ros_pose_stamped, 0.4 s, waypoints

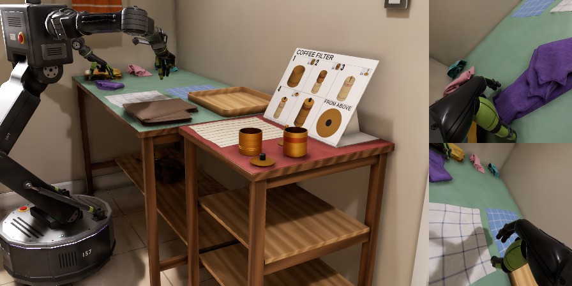R 464 -279 896, 7 5 -100, 87 49 8, 39, tips 15 20 125, 24 74 126, 6 74 125, -10 41 66, -21 39 59. L 500 307 810, 0 0 -100, -90 43 0, 96, tips 15 12 123, 24 -106 124, 6 -106 125, -10 -40 66, -21 -39 60. Base. Camera -856 -1862 1243, 69 66 -31, 69 -72 -1
right_pose: {position: {x: 0.4639, y: -0.2790, z: 0.8961}, orientation: {x: 0.502, y: 0.864, z: 0.038, w: 0.016}}
right_gripper: {position: 0.0391}
right_thumb: {thumb_x: 0.0146, thumb_y: 0.0196, thumb_z: 0.1245}
right_index: {index_x: 0.0240, index_y: 0.0739, index_z: 0.1257}
right_middle: {middle_x: 0.0062, middle_y: 0.0736, middle_z: 0.1252}
right_ring: {ring_x: -0.0098, ring_y: 0.0406, ring_z: 0.0658}
right_little: {little_x: -0.0215, little_y: 0.0392, little_z: 0.0594}
left_pose: {position: {x: 0.5002, y: 0.3071, z: 0.8096}, orientation: {x: -0.534, y: 0.846, z: 0.002, w: 0.001}}
left_gripper: {position: 0.0960}
left_thumb: {thumb_x: 0.0152, thumb_y: 0.0121, thumb_z: 0.1228}
left_index: {index_x: 0.0237, index_y: -0.1060, index_z: 0.1242}
left_middle: {middle_x: 0.0062, middle_y: -0.1059, middle_z: 0.1253}
left_ring: {ring_x: -0.0097, ring_y: -0.0399, ring_z: 0.0664}
left_little: {little_x: -0.0210, little_y: -0.0388, little_z: 0.0597}
base: {forward: 0.0000, left: 0.0000, turn_left: 0.000}

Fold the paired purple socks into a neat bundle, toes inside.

right_pose: {position: {x: 0.4639, y: -0.2790, z: 0.8953}, orientation: {x: 0.502, y: 0.864, z: 0.038, w: 0.015}}
right_gripper: {position: 0.0396}
right_thumb: {thumb_x: 0.0146, thumb_y: 0.0197, thumb_z: 0.1245}
right_index: {index_x: 0.0241, index_y: 0.0738, index_z: 0.1257}
right_middle: {middle_x: 0.0062, middle_y: 0.0741, middle_z: 0.1252}
right_ring: {ring_x: -0.0098, ring_y: 0.0407, ring_z: 0.0659}
right_little: {little_x: -0.0213, little_y: 0.0392, little_z: 0.0594}
left_pose: {position: {x: 0.5003, y: 0.3072, z: 0.7901}, orientation: {x: -0.534, y: 0.846, z: 0.001, w: 0.002}}
left_thumb: {thumb_x: 0.0153, thumb_y: 0.0122, thumb_z: 0.1228}
left_index: {index_x: 0.0236, index_y: -0.1061, index_z: 0.1245}
left_middle: {middle_x: 0.0062, middle_y: -0.1060, middle_z: 0.1253}
left_ring: {ring_x: -0.0098, ring_y: -0.0399, ring_z: 0.0663}
left_little: {little_x: -0.0208, little_y: -0.0388, little_z: 0.0597}
